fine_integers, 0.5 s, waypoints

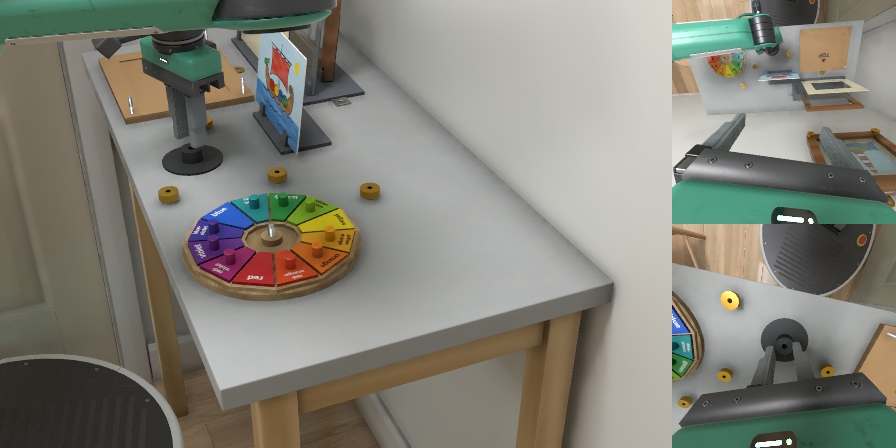R 360 -5 842, 0 -1 -100, -58 81 -1, 26. L 516 88 1308, 0 0 -100, 0 100 0, 110. Camera 425 -1093 1383, 9 84 -54, 99 -13 -2
36048,-469,84153,-9640,29894,-94,2604,51556,8757,130842,13,-31403,-13,11000

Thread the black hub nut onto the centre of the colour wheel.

35931,-435,81886,-9473,29983,-93,4373,51624,8760,130810,11,-31403,-35,11000
